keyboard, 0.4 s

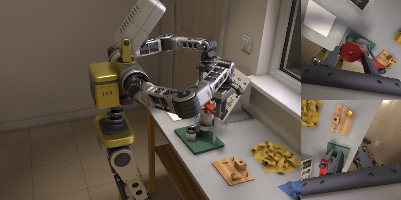R 297 753 1255, 0 100 0, -59 1 -81, 39. L 286 786 1609, 0 100 0, 64 0 -77, 57. Base. Camera 1074, 0 48 88, 100 1 0

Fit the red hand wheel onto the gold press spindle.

L> a9 r5 s82 e1 x10
